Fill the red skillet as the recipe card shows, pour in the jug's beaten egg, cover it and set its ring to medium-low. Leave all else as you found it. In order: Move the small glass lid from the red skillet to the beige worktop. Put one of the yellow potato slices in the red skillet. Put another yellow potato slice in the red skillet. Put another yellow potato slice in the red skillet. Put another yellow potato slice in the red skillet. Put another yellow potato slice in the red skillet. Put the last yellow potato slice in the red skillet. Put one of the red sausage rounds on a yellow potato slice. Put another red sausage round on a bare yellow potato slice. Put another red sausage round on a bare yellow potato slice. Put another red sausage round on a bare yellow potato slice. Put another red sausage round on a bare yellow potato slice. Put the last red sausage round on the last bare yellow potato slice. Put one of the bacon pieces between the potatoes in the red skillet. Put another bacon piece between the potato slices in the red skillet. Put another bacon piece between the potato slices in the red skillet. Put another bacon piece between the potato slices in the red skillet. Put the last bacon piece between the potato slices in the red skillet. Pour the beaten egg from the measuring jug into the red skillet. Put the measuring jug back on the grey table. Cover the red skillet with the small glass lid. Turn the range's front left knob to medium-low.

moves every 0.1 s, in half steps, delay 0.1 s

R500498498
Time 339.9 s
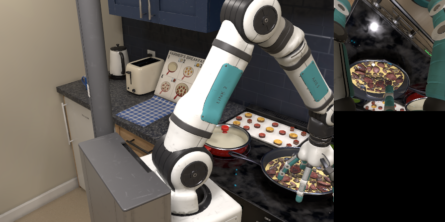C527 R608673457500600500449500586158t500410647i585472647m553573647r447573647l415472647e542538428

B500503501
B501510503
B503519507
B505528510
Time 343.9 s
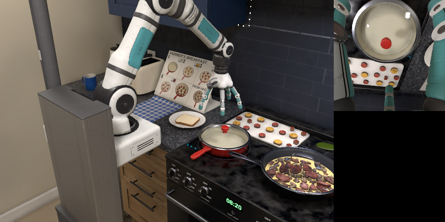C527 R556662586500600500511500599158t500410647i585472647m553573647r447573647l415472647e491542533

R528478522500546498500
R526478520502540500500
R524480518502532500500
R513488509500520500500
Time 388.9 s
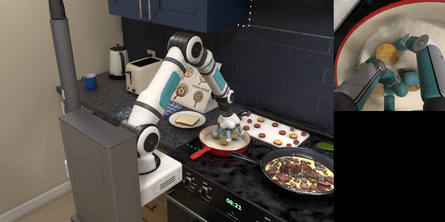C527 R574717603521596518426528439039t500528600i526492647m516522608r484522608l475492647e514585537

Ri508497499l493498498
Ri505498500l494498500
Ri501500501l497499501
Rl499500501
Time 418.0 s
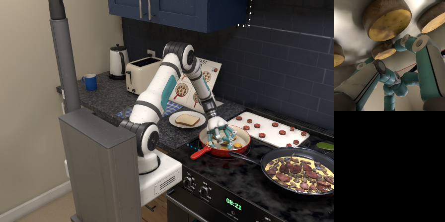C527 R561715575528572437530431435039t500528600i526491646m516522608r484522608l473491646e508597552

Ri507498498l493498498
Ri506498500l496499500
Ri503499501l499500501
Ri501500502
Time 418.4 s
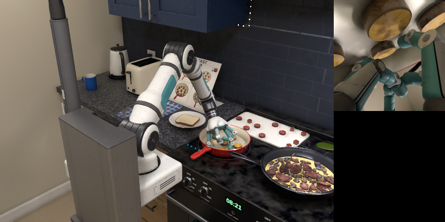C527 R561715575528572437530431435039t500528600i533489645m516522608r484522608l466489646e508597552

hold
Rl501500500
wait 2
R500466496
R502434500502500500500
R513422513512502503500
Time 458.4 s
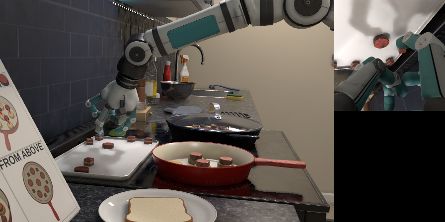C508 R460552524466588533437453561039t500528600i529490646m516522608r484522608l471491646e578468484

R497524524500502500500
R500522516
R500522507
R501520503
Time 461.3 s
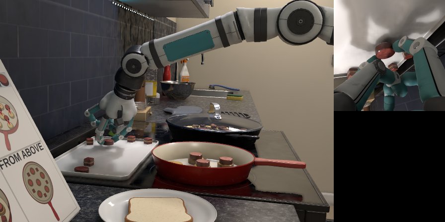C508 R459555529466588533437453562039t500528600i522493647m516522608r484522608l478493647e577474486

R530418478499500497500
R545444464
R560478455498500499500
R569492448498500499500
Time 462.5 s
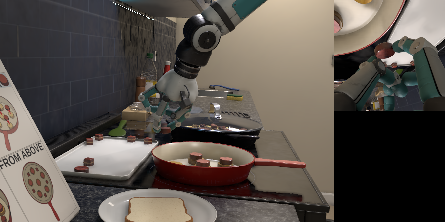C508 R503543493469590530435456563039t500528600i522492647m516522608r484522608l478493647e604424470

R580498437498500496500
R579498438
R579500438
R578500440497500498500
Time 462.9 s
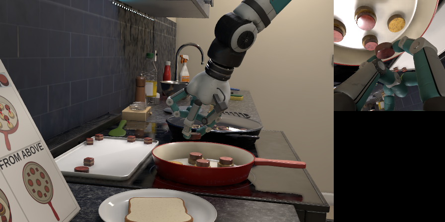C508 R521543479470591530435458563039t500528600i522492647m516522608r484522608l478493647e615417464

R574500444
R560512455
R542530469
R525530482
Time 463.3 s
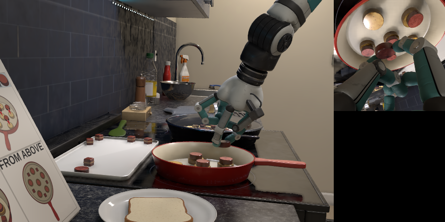C508 R534546468470591529435459563039t500528600i522492647m516522608r484522608l478493647e620414460

R510516495
R503502499498500499500
hold
hold
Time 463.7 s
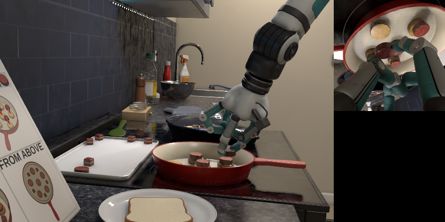C508 R535548467471591528434460564039t500528600i522492647m516522608r484522608l478493647e620414460

R501514503
R501530503
R502534504
R502528504
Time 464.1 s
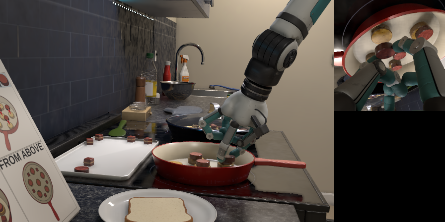C508 R535554468471592528434460564039t500528600i522492647m516522608r484522608l478493647e616416459

R503522502
R502516501
R502508501
R502502501
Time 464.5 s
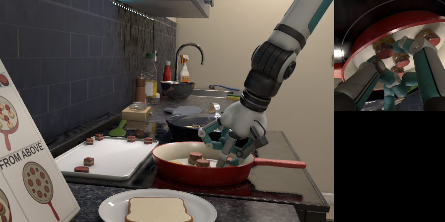C508 R534558468471591528434460564039t500528600i522492647m516522608r484522608l478493647e613418459

hold
hold
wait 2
R503498502500502500500
R501498503
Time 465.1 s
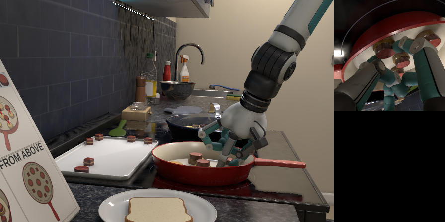C508 R535558468471591528435460564039t500528600i522492647m516522608r484522608l478493647e613418459

R501498503
hold
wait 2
Ri508497500l492497500
Ri507498499l493498499
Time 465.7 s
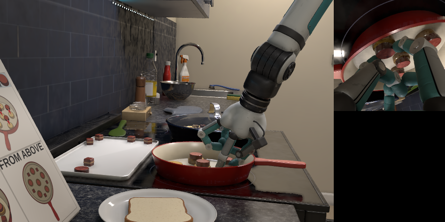C508 R534558468471591528435460564039t500528600i522492647m516522608r484522608l477492647e613418459

Ri507498499l493498499
Ri505499500l495499500
Ri502500500l498500500
hold
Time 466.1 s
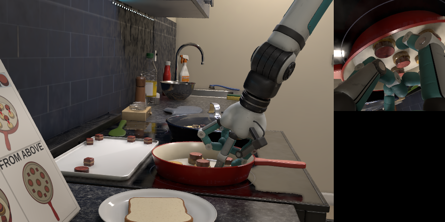C508 R534558468471591528435460564039t500528600i529490646m516522608r484522608l470490646e613418459

Rl501500500
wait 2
R502468501
R495438501500498500500
R469434500500492500500
R440448499500486500500
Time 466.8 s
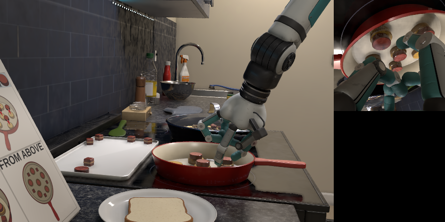C508 R534551468471591528434459564039t500528600i529490646m516522608r484522608l471490646e617416460

R418472497500482500500
R408492498500480500500
R403500498499478502500
R404498496499478502500
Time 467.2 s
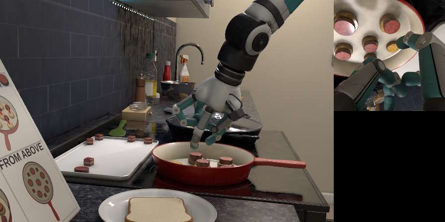C508 R514545467468592524425460553039t500528600i529490646m516522608r484522608l471490646e609421460

R407498495499476502500
R406498497501474503500
R406498497501476503500
R406500497499476502500
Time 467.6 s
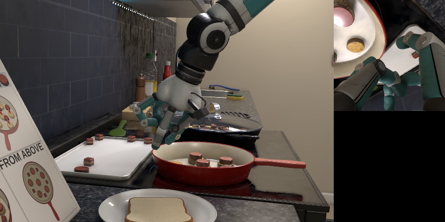C508 R492545465464592517417460538039t500528600i529490646m516522608r484522608l471490646e597431461

R406502497499476502500
R408504498501478503500
R415512498501480503500
R425520497499482502500
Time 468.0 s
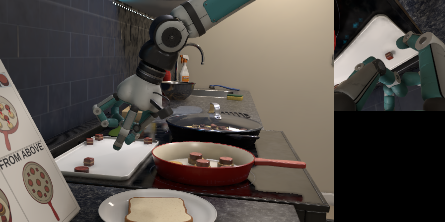C508 R470546464461591511412460524039t500528600i529490646m516522608r484522608l471490646e586446462

R436524498499486502500
R449524499499488502500
R472514500
hold
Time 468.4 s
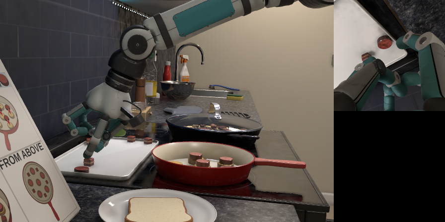C508 R457552463461592506409460515039t500528600i529490646m516522608r484522608l471490646e578461463

hold
hold
R490512513502500501500
R479526523
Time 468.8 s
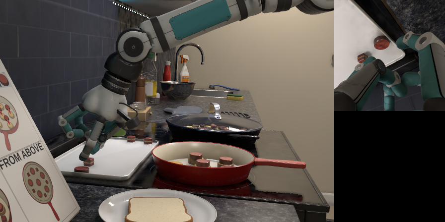C508 R456552463460591506410459514039t500528600i529490646m516522608r484522608l471490646e578463463

R483534520
R490530513
R499526506
R503522502
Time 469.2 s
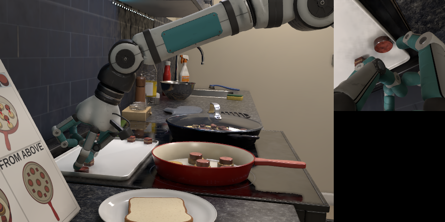C508 R452560467460591507410459514039t500528600i529490646m516522608r484522608l471490646e575472464

R502510501
R502502501
hold
hold
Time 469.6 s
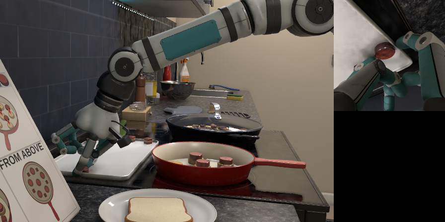C508 R452562466460591507410459514039t500528600i529490646m516522608r484522608l471490646e575473464

hold
R503498502i492503500l508503500
hold
Rl508503500
Ri491502499
Ri490502499l506501499
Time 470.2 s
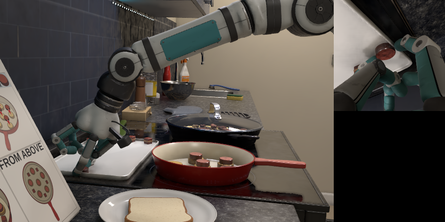C508 R452562466460591507410459514039t500528600i525493647m516522608r484522608l476493647e575473464

Ri489502498l508501497
Ri487502495l510500496
Ri487500494l513500494
Ri490499495l513499494
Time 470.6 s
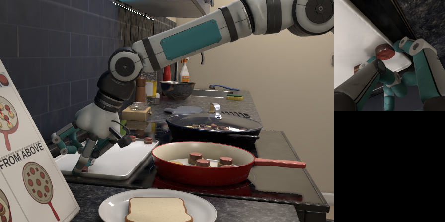C508 R452562466460591507410459514039t500528600i522494648m516522608r484522608l476494648e575473464

Ri492497496l514498493
Ri493496496l514498493
Ri492495496l515499493
Ri490495495l514501494
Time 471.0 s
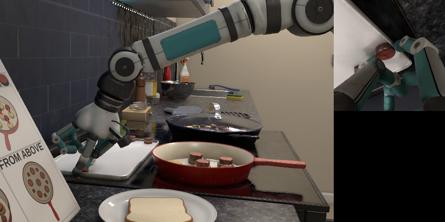C508 R452562467460591507410459514039t500528600i525492648m516522608r484522608l479491646e575473464

Ri487497494l513503494
Ri484499493l512505495
Ri484501493l511506496
Ri485502494l510505496
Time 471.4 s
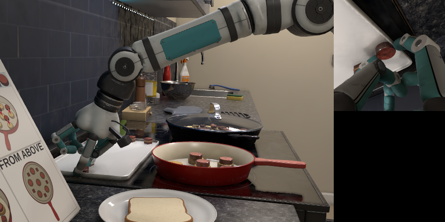C508 R452562467460591507410459514039t500528600i524490647m516522608r484522608l479494646e575473464

Ri486503495l510502497
R503480502i487504496l510498496
R503446502i488505496l510494496
R513420506i489505495l509491496
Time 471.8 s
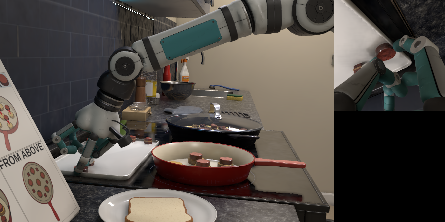C508 R453559466460591507410459514039t500528600i520493647m516522608r484522608l481496646e576469464

R532412510i492505496l505490497
R552430515i492502495l502494497
R571462522i493499495l498501499
R586488528i495495496l495510500
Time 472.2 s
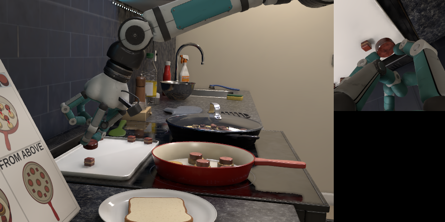C508 R461544469459591507410459514039t500528600i519497646m516522608r484522608l481485645e584449466

R596496530i498491499l497512501
R602498529i501490501l500513501
R603498530
R602500532498502499500i505505503l504496500
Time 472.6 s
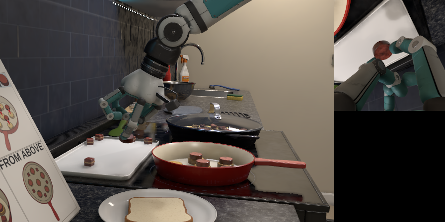C508 R482543475459591507410458514039t500528600i518487645m516522608r484522608l476499647e597431469

R596502530i504507502l503493500
R587506527l501494500
R565522520i500502500
R541534513501500498500i499500500
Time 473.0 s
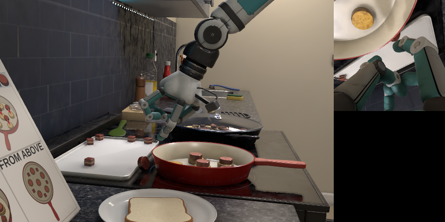C508 R502544481459591506410458515039t500528600i522493647m516522608r484522608l479493647e606423471

R519522507
hold
R503498502
hold
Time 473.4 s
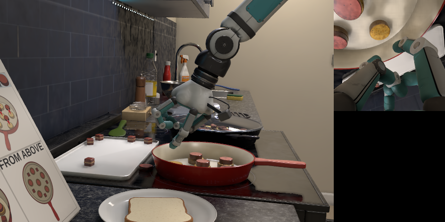C508 R505549482460591507410459515039t500528600i521493647m516522608r484522608l479493647e606423471

Ri508498500l492498500
R502498501
Rl494498500
Ri503499500
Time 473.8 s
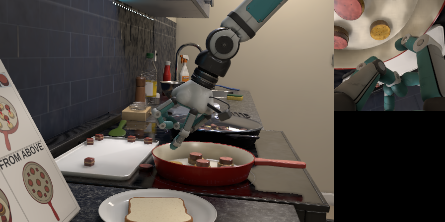C508 R505549482460591507410459515039t500528600i528491647m516522608r484522608l472491647e606423471

hold
hold
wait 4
R480488502497496482500
R458480500494492464500
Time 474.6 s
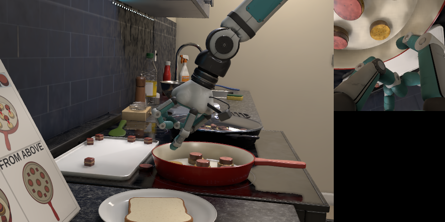C508 R505549482462592507409461515039t500528600i529491647m516522608r484522608l471491647e604425471

R447486496493488461500
R447492496496488465500
R451496496497488470500
R455508496498490473500
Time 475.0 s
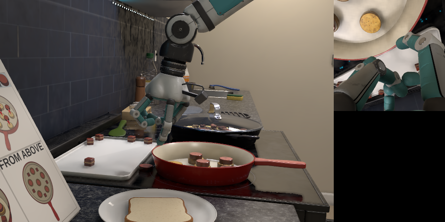C508 R493546481489599501401489507039t500528600i529491647m516522608r484522608l471491647e590440472

R462520498498492476500
R475532499499496478500
R490534501499498486500
R499520502500500493500
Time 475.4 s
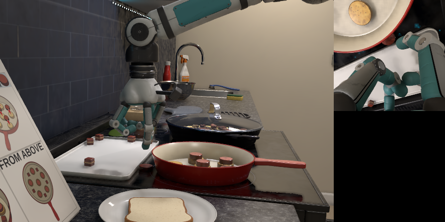C508 R486552480507600500400507503039t500528600i529491647m516522608r484522608l471491647e579460473

hold
hold
hold
R503516499499500497500
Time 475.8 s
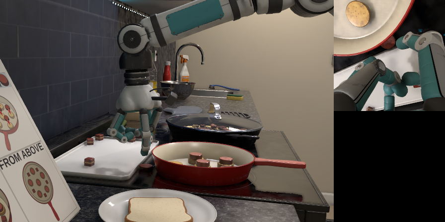C508 R486553480509600500400509503039t500528600i529491647m516522608r484522608l471491647e579461473

R504534500500500493500
R504538500500500493500
R504530500500500496500
R506524501500500496500
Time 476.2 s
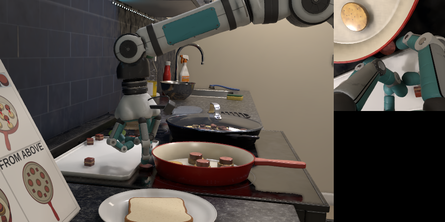C508 R487560480514599499401514503039t500528600i529491647m516522608r484522608l471491647e576469473

R505518503
R503510502
hold
hold
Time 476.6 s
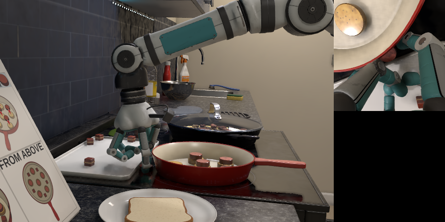C508 R487564480515599500401515503039t500528600i529491647m516522608r484522608l471491647e575472473

hold
Ri492502500l507502500
hold
hold
hold
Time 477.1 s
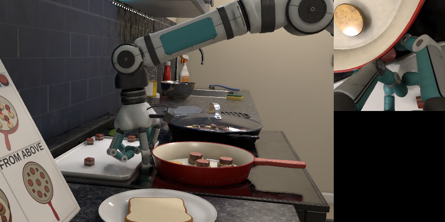C508 R487564480515599500401515503039t500528600i524492647m516522608r484522608l476492647e575472473

Ri497501499l504501499
Ri496502499l506502498
Ri494502498l507502498
Ri493502497l508502497
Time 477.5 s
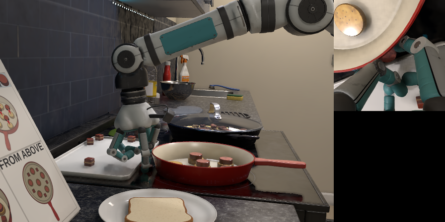C508 R487564480515599500401515503039t500528600i523493647m516522608r484522608l478493647e575472473

Ri492501496l508502497
Ri491501496l508501496
hold
hold
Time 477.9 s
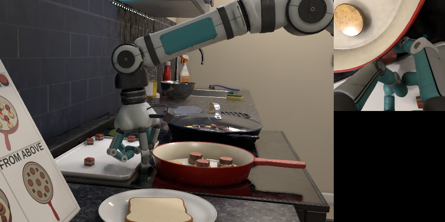C508 R487564480515599500401515503039t500528600i522494647m516522608r484522608l479494647e575472473

R502482501499500502500
R501466503500500504500
R496454502501500510500
R495452501500500512500
